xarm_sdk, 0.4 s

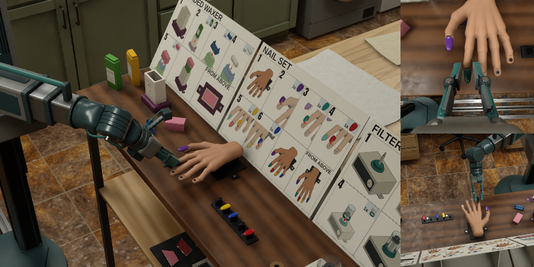R 504 432 75, -1 64 -77, 100 1 0, 20. Camera 1628 -145 1145, -68 40 -62, 52 86 -1
arm.set_servo_cartesian([503.8, 431.8, 74.9, -179.9, -39.5, 90.7])
arm.set_gripper_position(180)

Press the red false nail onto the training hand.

arm.set_servo_cartesian([513.1, 433.2, 94.4, -179.9, -39.5, 90.7])
arm.set_gripper_position(155)
